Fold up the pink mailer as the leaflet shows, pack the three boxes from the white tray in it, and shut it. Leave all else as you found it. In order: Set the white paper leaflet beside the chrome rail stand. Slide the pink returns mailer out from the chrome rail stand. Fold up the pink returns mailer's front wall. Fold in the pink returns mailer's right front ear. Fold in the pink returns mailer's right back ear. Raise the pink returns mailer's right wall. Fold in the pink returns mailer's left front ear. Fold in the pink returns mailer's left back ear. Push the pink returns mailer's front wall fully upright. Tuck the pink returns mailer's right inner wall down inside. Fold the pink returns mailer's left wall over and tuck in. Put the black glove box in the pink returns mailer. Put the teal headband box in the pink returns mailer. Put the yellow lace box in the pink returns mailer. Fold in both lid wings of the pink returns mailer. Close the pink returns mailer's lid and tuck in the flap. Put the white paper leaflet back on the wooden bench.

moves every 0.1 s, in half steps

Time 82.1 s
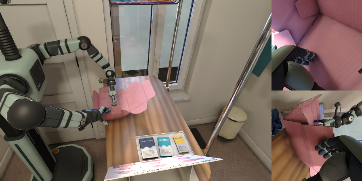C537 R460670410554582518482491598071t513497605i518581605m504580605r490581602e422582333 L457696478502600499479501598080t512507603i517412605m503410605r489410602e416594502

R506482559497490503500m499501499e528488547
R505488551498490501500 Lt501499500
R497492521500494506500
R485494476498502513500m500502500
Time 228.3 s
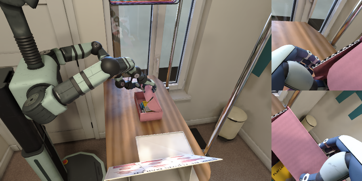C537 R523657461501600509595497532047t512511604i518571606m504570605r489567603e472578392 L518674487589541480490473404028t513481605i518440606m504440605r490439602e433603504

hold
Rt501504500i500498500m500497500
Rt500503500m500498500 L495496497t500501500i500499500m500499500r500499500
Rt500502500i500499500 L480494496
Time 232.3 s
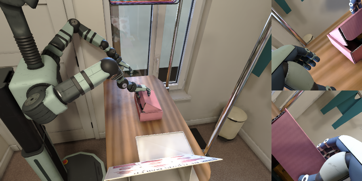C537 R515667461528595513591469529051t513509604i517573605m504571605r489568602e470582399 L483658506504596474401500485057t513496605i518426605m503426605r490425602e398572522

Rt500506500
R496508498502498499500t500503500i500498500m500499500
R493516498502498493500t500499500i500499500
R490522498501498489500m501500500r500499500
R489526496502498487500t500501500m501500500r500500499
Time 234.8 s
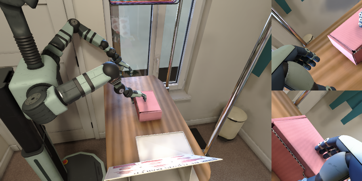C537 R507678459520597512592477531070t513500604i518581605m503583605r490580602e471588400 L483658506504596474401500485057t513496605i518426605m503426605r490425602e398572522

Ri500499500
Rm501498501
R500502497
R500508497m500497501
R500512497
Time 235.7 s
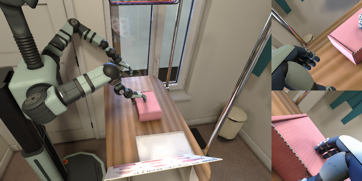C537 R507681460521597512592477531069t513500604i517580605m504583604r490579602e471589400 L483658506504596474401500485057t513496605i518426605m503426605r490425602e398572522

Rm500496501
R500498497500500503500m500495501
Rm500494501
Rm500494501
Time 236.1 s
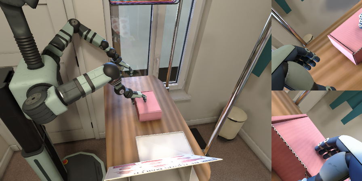C537 R507680460520597512592477531068t513500604i517580605m503581605r490579602e471589400 L484658506504596474401500485057t513496605i518426605m503426605r490425602e398572522

hold
hold
Rm500496501
R497502497500500497500
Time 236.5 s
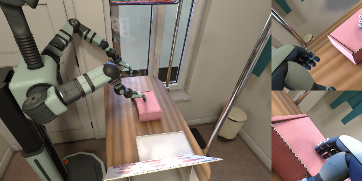C537 R507680460520597512592477531068t513500604i517580605m503581606r490579602e471589400 L483658506504596474401500485057t513496605i518426605m503426605r490425602e398572522

R495506494501500486500
R493506492503498479500
R493506495503498476500
R500502497504498480500
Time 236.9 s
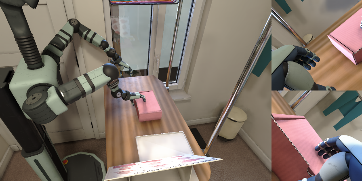C537 R506681459534593514587463531067t513500604i517580605m503578606r490579602e469592403 L483658506504596474401500485057t513496605i518426605m503426605r490425602e398572522

R508500501502500490500
R518498500m500501499
R527498501m500502499
R531498502
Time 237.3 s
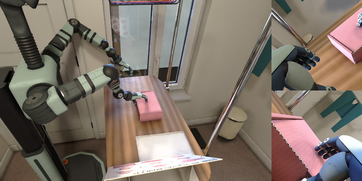C537 R511681460536592515587461531068t513499604i517580605m503579605r490579602e469593404 L483658506504596474401500485057t513496605i518426605m503426605r490425602e398572522

R531498502
R533498501
R537498503
R528498502t499501500
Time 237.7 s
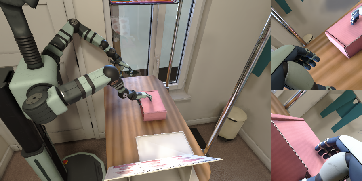C537 R519681461536592515587461531068t513499604i517580605m503579605r490579602e470594403 L483658506504596474401500485057t513496605i518426605m503426605r490425602e398572522

R513498500t499502500
hold
hold
Rt500501501
hold
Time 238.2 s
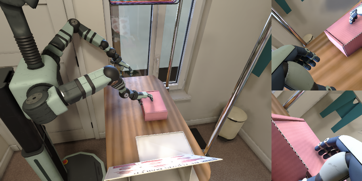C537 R520681461536592515587461531067t512499605i517580605m503579605r490579602e470594403 L483658506504596474401500485057t513496605i518426605m503426605r490425602e398572522

R500500497
R502502496
hold
Rt500502500
hold
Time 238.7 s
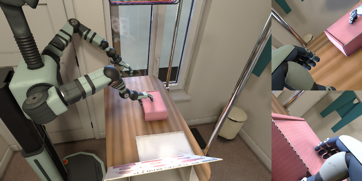C537 R520682461536592515587461531068t513499605i517580605m503579605r490579602e470594403 L483658506504596474401500485057t513496605i518426605m503426605r490425602e398572522

hold
hold
R497494497
R488478495
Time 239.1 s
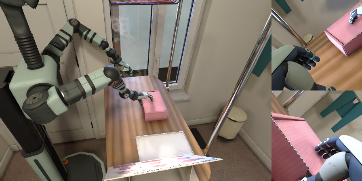C537 R520681461536592515587461531067t513500605i517580605m503579605r490579602e470594403 L483658506504596474401500485057t513496605i518426605m503426605r490425602e398572522

R479458491501502502500t499500500i500497500m500498500r500498500 L497494497
R480434480505514509500t500498500i500494500m500495500r500495500 L494476500506498500500
R487414464509528516500i500494500m500495500 L493454501510498502500
R496396440511536522500i500495500m500495500r500495500 L490426504511496501500
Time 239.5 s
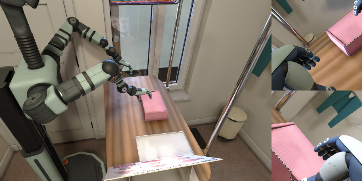C537 R517671458533593515590464524064t512499605i517576605m503576605r490576602e470584399 L483655506503597476401500485057t513496605i518426605m503426605r490425602e396569521

R500388421511538525500t500508500i500496500m500499500 L487406506511496501500
R505390411510538523500t500500499i500499500m500499500r500499500 L487400506513498502500
R510398407511538522500t500502499i500498500m500497500r500498500e502440416 L487404506513498502500
R514414409513536518500t500503500i500496500m500495500r500495500 L490414506510498502500
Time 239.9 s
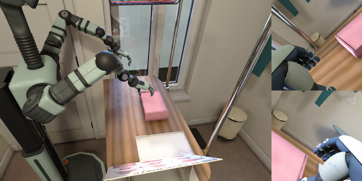C537 R518646440520597515598481492059t513501604i517572605m503573605r490573602e471567382 L480634509503599486402500482057t513496605i518426605m503426605r490425602e389558516

R517426409515536511500t500506500m500495500 L491424505507498502500
R521430408515536508500t500506500r500497500e482454433 L491428505507500502500
R523432404515534508500t500505500e478458432 L490428504507500502500
R524434400514534507500t500502500i500499500e472460434 L489426502506500500500
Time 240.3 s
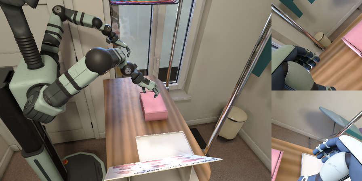C537 R522631421517596522593491465048t513507604i517568605m503568605r490568602e468558366 L479618510502600491402500481057t513496605i518426605m503426605r490425602e384551510

R526440396514536507500t500508500i500495500m500497500e471466438 L487428500506500500500
R528444394515536508500t500502500i500500501m500499500e469468442 L490434501507500502500
R528450391515534508500t500502500i500501500e474480443 L491442502507500502500
R529456390515534508500m500501500e483494441 L494450502507500502500
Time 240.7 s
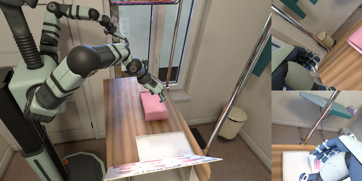C537 R529619398518594528581501442043t513511604i517567606m503567605r490568602e461551352 L477604511501600495402500481057t513496605i518426605m503426605r490425602e381546505

R527466387515534508500 L494458500506500500500
R524476387514534507500e485500455 L494470500506500500500
R520484388512534505500e484500461 L494480500506500500500
R515490389508528501500 L496490501
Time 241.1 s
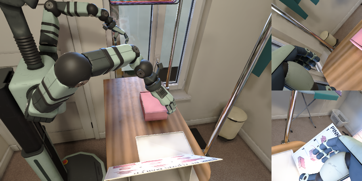C537 R535613374521592533564513424044t513511604i517568605m503567605r490568602e458551340 L476597511500600499402500481057t513496605i518426605m503426605r490425602e380543502

R514498388505522496500 L497496500
R513502386503518495500
R512504382502518493500
R510506380502518493500
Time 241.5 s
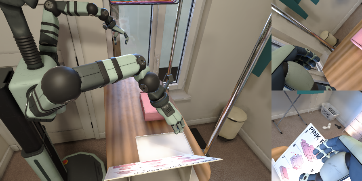C537 R539613349528590532552514416044t513511604i517568605m503567605r490568602e454555326 L476596512500600500402500481057t513496605i518426605m503426605r490425602e380543501

R509510379502518493500
R508514377502518493500
R508518377500518494500e491542450
R506526376500518494500e494550450
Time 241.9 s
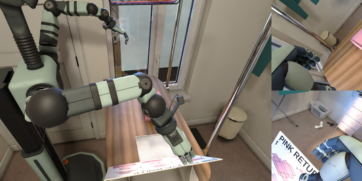C537 R542616323537588530541513410044t513511604i517568605m503568605r490568602e451562314 L476596511500600500402500481057t513496605i518426605m503426605r490425602e380543502

R503532381502518493500
R500520426
R498504476
hold
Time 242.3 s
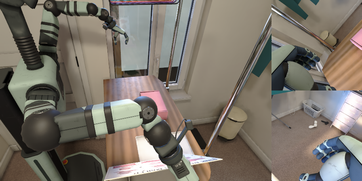C537 R543621306541587528534513407044t513511604i517568605m503568605r490568602e449569308 L476596511500600500402500481057t513496605i518426605m503426605r490425602e381543502

L495500507500500500500
hold
hold
R497498500
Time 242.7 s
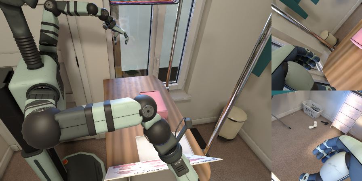C537 R543620306542587527534513407044t513511604i517568605m503568605r490568602e449569308 L476596512500600500402500481057t513496605i518426605m503426605r490425602e381543501

R497498503 L494498500
hold
hold
hold
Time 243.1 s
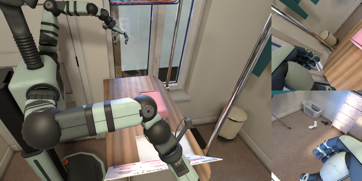C537 R543621306542587527534513407044t513511604i517568605m503568605r490568602e449569308 L476596511500600500402500481057t513496605i518426605m503426605r490425602e380543501

R496498501
B496501501
B484505503
B468509506
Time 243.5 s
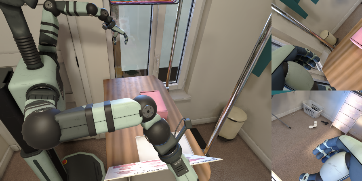C537 R542622307541587527535513407044t513511604i517568605m503568605r490568602e447569308 L474597512499600500402499481057t513496605i518426605m503426605r490425602e377543501

B457512509
B454513510
B460511508
B474507505
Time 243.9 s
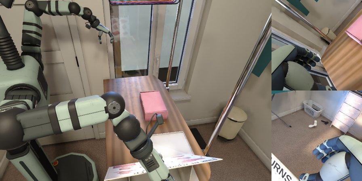C537 R521619309542586529537512408044t513511604i517568605m503568605r490568602e430569308 L448595512501600500402501478057t513496605i518426605m503426605r490425602e355543500

B490503502
hold
hold
hold
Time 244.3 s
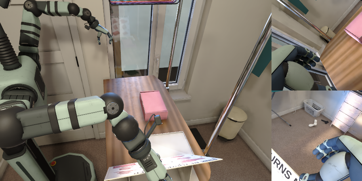C537 R524622310540587528537513408044t513511604i517568605m503568605r490568602e429569309 L450597513499600500402499478057t513496605i518426605m503426605r490425602e354543499

hold
hold
hold
hold
